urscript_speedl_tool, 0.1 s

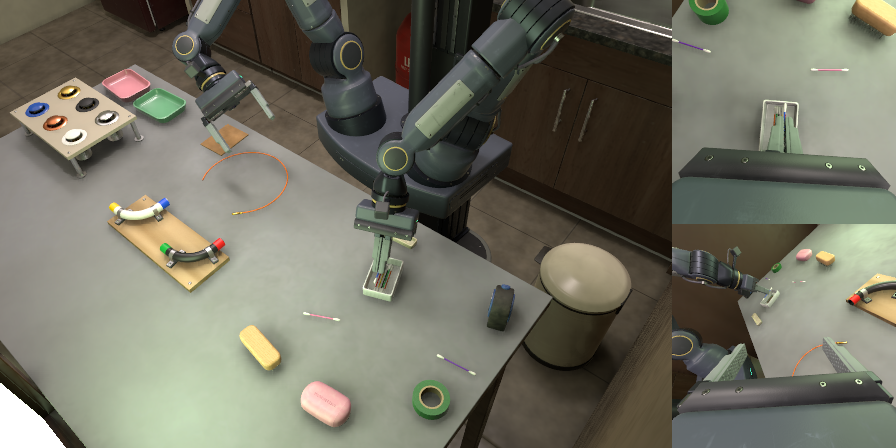R -244 736 937, 54 50 -68, -84 43 -35, 110. L 25 848 642, -17 88 -44, -94 0 34, 1. Camera 901, -5 75 66, 100 7 0

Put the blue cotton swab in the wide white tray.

speedl(in_tool([0.000, 0.000, 0.000, 0.00, 0.00, 0.00]), a=5) # right
rq_move(0) # right
speedl(in_tool([-0.026, 0.000, 0.053, 0.00, 0.00, 0.00]), a=5) # left
rq_move(255) # left
